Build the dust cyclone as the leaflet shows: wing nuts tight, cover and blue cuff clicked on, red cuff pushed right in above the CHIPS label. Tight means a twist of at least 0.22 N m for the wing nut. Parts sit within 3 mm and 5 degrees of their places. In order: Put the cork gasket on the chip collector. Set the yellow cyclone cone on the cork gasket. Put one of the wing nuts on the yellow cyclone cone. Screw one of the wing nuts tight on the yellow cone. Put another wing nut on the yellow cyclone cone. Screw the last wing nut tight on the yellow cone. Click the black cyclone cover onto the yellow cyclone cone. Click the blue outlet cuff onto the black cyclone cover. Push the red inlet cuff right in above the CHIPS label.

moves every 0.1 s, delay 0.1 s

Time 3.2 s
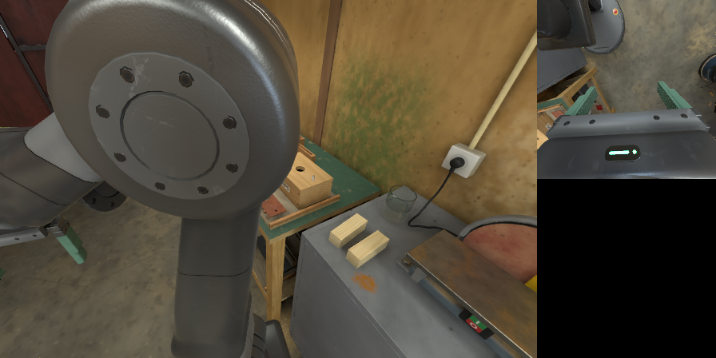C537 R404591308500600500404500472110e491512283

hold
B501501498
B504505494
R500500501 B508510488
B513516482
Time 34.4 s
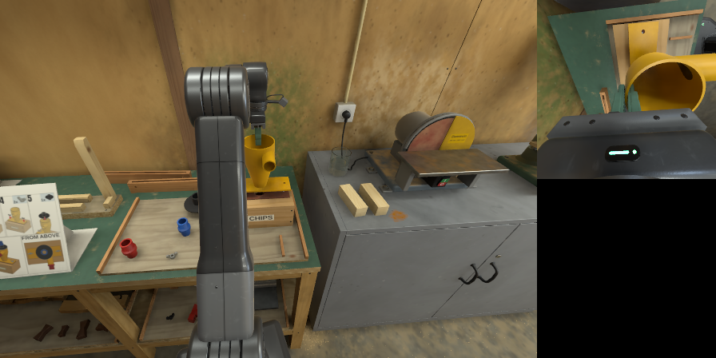C537 R490606441500600500507500400004e479534350

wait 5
R498498498
hold
hold
hold
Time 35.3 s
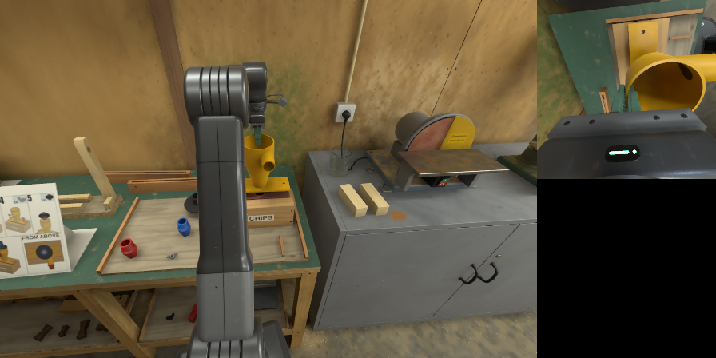C537 R490606441500600500507500400004e479534350

R499499498
R499501497499499500500
R498503497499498500500
R498504498
R499504499
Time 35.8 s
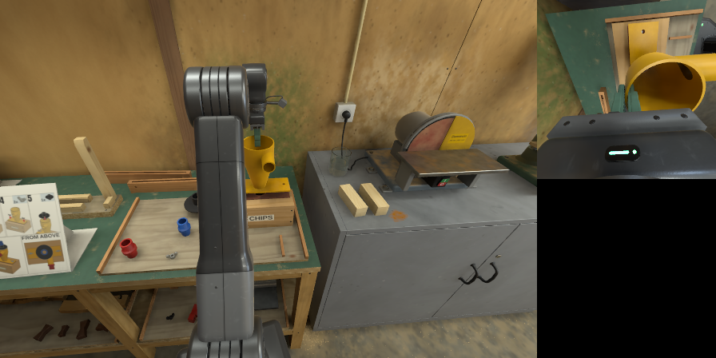C537 R489607441500600500509500400004e478534350

R499504498
R499504498
R499504498
R500504498
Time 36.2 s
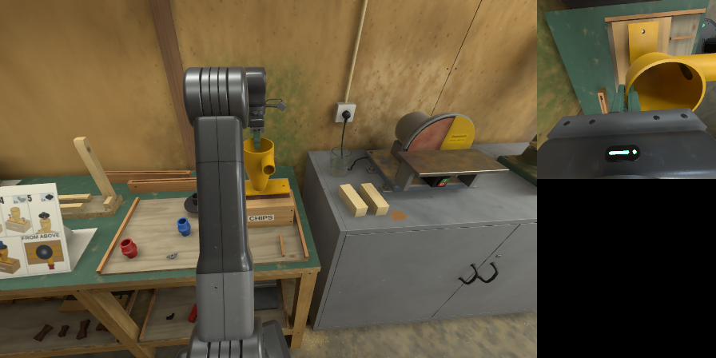C537 R489610441500600500509500400004e478535350

R500504498
R500504499
R499504499
R499504498
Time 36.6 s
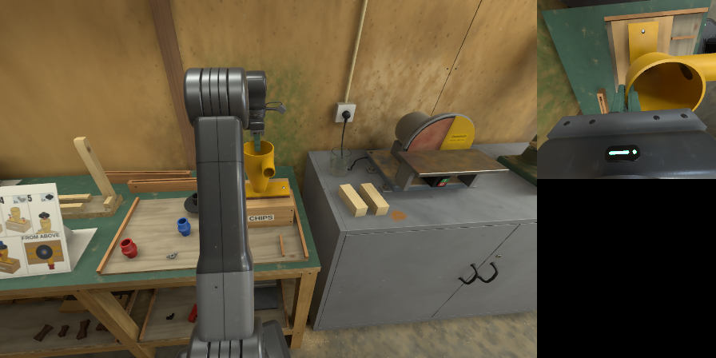C537 R489613441500600500509500400004e478535351

R499503498
R500501498
hold
hold
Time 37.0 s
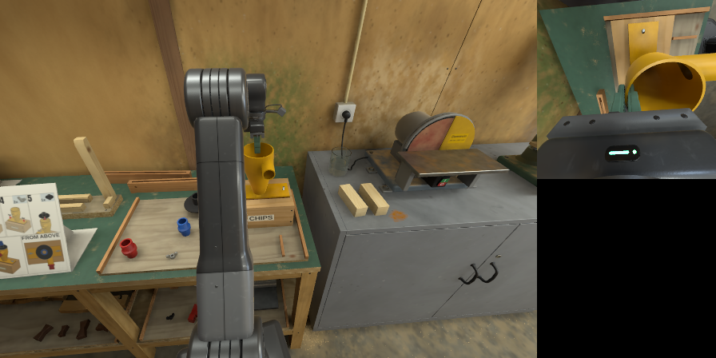C537 R489614441500600500509500400004e478535351

R499499498499500500540
R499500498500500500540
R499500498500500500540
R499500499500500500540
R499500499500500500540
